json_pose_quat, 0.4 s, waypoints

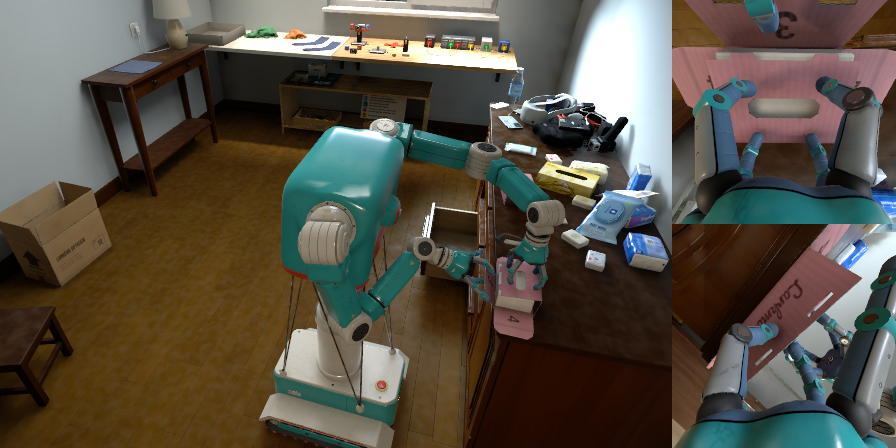R 439 17 57, 92 13 -36, 37 -1 93, 20, tips 0 -18 123, 98 0 106, 0 15 123, -94 0 110. L 533 28 74, -2 0 -100, -70 71 1, 84, tips 0 51 123, 46 0 123, 0 -46 123, -49 0 123. Base. Camera 299 -1032 924, -24 78 -58, 96 29 0
{"right": {"position": [0.439, 0.017, 0.057], "rotation": [0.356, 0.560, 0.607, 0.438], "gripper": 0.020, "thumb": [0.000, -0.018, 0.123], "index": [0.098, 0.000, 0.106], "middle": [0.000, 0.015, 0.123], "ring": [-0.094, 0.000, 0.110]}, "left": {"position": [0.533, 0.028, 0.074], "rotation": [0.009, 0.378, -0.926, -0.003], "gripper": 0.084, "thumb": [0.000, 0.051, 0.123], "index": [0.046, 0.000, 0.123], "middle": [0.000, -0.046, 0.123], "ring": [-0.049, 0.000, 0.123]}, "base": [0.000, 0.000, 0.000]}

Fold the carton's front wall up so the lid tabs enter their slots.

{"right": {"position": [0.436, 0.017, 0.054], "rotation": [0.351, 0.563, 0.609, 0.434], "gripper": 0.019, "thumb": [0.000, -0.017, 0.123], "index": [0.099, 0.000, 0.106]}, "left": {"position": [0.533, 0.028, 0.075], "rotation": [-0.023, 0.379, -0.925, 0.012], "gripper": 0.095, "thumb": [0.000, 0.053, 0.123], "index": [0.054, 0.000, 0.123], "middle": [0.000, -0.055, 0.123], "ring": [-0.056, 0.000, 0.123]}}
